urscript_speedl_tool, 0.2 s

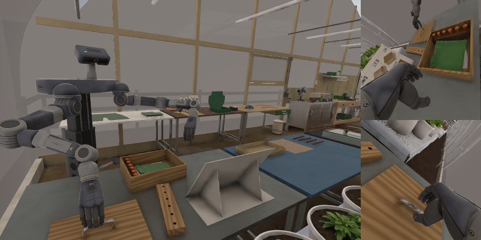R -283 506 555, 0 100 0, 49 0 -87, 37, tips 15 21 125, 21 73 125, 4 73 126, -12 73 122, -27 75 109. L 61 390 1152, -1 100 0, 30 0 95, 58, tips 15 -10 124, 21 -83 125, 4 -84 125, -13 -84 122, -28 -85 109. Base. Camera 589, 1 23 97, 100 -3 0

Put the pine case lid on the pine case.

speedl(in_tool([0.012, 0.006, 0.073, 0.00, 0.00, 0.00]), a=5) # right
rq_move(186) # right
set_thumb([0.000, 0.005, 0.000]) # right
set_index([0.000, -0.008, -0.003]) # right
set_middle([0.000, -0.007, 0.000]) # right
set_ring([0.000, -0.007, 0.000]) # right
set_little([0.000, -0.006, 0.000]) # right
speedl(in_tool([0.000, 0.000, 0.000, 0.00, 0.00, 0.00]), a=5) # left
rq_move(99) # left
set_thumb([0.000, 0.000, 0.000]) # left
set_index([0.000, 0.000, 0.000]) # left
set_middle([0.000, 0.000, 0.000]) # left
set_ring([0.000, 0.000, 0.000]) # left
set_little([0.000, 0.000, 0.000]) # left
set_base([0.000, 0.000, 0.00])
